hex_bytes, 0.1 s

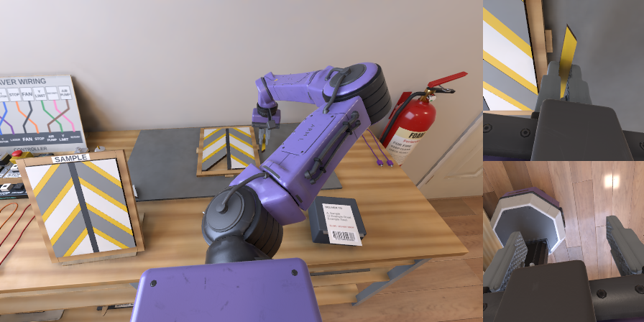R 348 447 -370, 0 100 0, 7 0 -100, 94. L 85 525 637, 0 100 0, 99 0 -12, 12. Base. Head 86 45. Camera 593, 0 71 71, 100 0 0

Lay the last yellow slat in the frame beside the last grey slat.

80080080080080080000073070B7F68097FE8FDE67800800800800800
